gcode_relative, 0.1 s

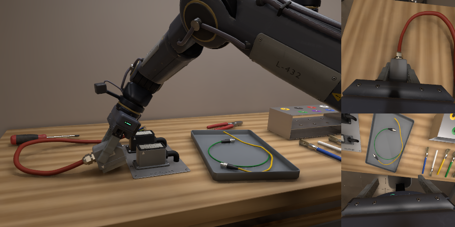R 445 -10 1122, 0 0 -100, 0 -100 0, 110. L 642 427 897, 10 51 -86, 98 -20 0, 41. Camera 19 602 1167, 83 -49 -25, -50 -86 2

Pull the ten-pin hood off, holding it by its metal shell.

T2 G91 G1 X0.8 Y0.4 Z-0.9 A0.0 B0.0 C0.0 S63.8
